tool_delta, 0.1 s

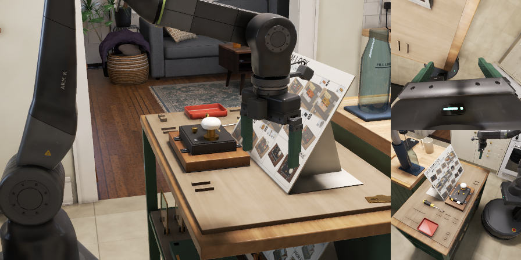R 134 369 966, 1 100 1, 62 0 -78, 110. Base. Camera 542, -1 31 95, 100 2 0

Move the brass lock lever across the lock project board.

R536510510500506481468 B500500500
